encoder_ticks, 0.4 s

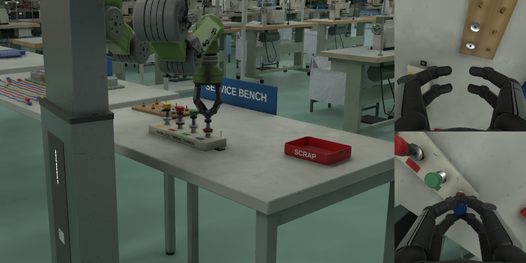R joints -45 -44 88 59 133 131 -150, 314 39 927, 0 0 -100, 85 -53 0, 0, tips 19 -3 145, 18 3 146, -18 3 146, -18 -3 146. L joints 32 -22 69 70 74 -164 -113, 397 395 975, 0 0 -100, 91 41 0, 28, tips 18 22 131, 18 -22 130, -18 -22 130, -18 22 130. Torso joints 772. Base. Camera -567 -1415 1313, 49 84 -25, 86 -50 0
1533,1551,3053,2719,3557,3534,339,0,19,-3,145,18,3,146,-18,3,146,-18,-3,146,2412,1801,2837,2850,2892,184,759,28,18,22,131,18,-22,130,-18,-22,130,-18,22,130,772,0,0,2048

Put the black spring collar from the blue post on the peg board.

1557,1544,3065,2759,3500,3617,286,0,18,2,143,18,-8,140,-18,-7,141,-18,8,141,2344,1755,2871,2846,2844,236,744,28,18,22,131,18,-22,130,-18,-22,130,-18,22,130,774,0,0,2048
